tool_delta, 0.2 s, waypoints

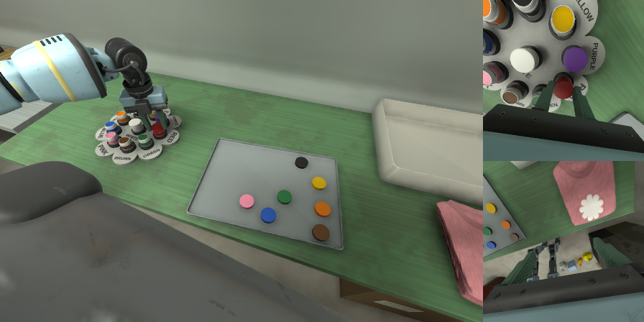R 395 234 56, 0 100 0, 91 0 -42, 110. L -269 414 470, 0 100 0, 98 0 19, 36. Base. Head 25 52. Camera 1317, 0 78 62, 100 0 0

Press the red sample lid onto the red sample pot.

R501499500 L500500494500500500494 B500500500
